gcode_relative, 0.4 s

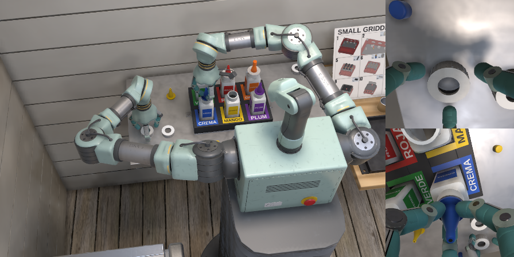R 433 176 169, 0 0 -100, -68 73 0, 14, tips 0 -14 146, 13 8 146, -14 8 146. L 403 406 23, -1 0 -100, 51 -86 0, 62, tips 0 39 146, 34 -19 147, -34 -20 147. Base. Camera -661 318 1497, 58 -5 -81, -11 -99 -2

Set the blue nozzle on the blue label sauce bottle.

T1 G91 G1 X-0.2 Y-0.4 Z-2.4 A0.0 B0.0 C0.0 S0.1
T2 G91 G1 X0.0 Y-1.0 Z-2.5 A-0.2 B-0.3 C0.0 S62.1
